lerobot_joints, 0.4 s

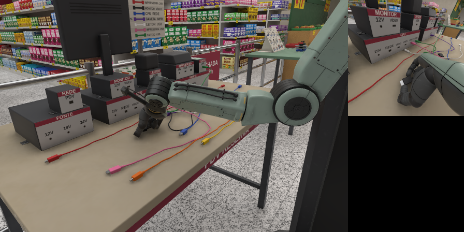R joints 63 19 80 -40 -77 104, 251 -620 -1, 18 -43 -88, -91 -41 1, 18, tips 22 30 129, 24 81 130, 8 52 81, -13 50 71. Torso joints 653. Base. Camera 760 -28 365, -71 -60 -37, -64 77 -3
{"j1.pos": 62.7, "j2.pos": 19.2, "j3.pos": 79.6, "j4.pos": -40.3, "j5.pos": -77.0, "j6.pos": 104.3, "grip.pos": 16, "thumb_x.pos": 22.4, "thumb_y.pos": 29.5, "thumb_z.pos": 128.8, "index_x.pos": 24.1, "index_y.pos": 81.2, "index_z.pos": 130.3, "middle_x.pos": 8.2, "middle_y.pos": 52.3, "middle_z.pos": 80.5, "ring_x.pos": -13.5, "ring_y.pos": 50.2, "ring_z.pos": 71.2, "t1.pos": 653.2, "forward.pos": 0.0, "left.pos": 0.0, "turn_left.pos": 0.0}

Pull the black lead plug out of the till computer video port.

{"j1.pos": 62.7, "j2.pos": 19.3, "j3.pos": 79.9, "j4.pos": -40.3, "j5.pos": -77.2, "j6.pos": 104.1, "grip.pos": 13, "thumb_x.pos": 22.3, "thumb_y.pos": 33.5, "thumb_z.pos": 127.1, "index_x.pos": 23.3, "index_y.pos": 78.1, "index_z.pos": 128.9, "middle_x.pos": 8.2, "middle_y.pos": 52.4, "middle_z.pos": 87.2, "ring_x.pos": -13.5, "ring_y.pos": 48.9, "ring_z.pos": 77.4, "t1.pos": 653.2, "forward.pos": 0.0, "left.pos": 0.0, "turn_left.pos": 0.0}
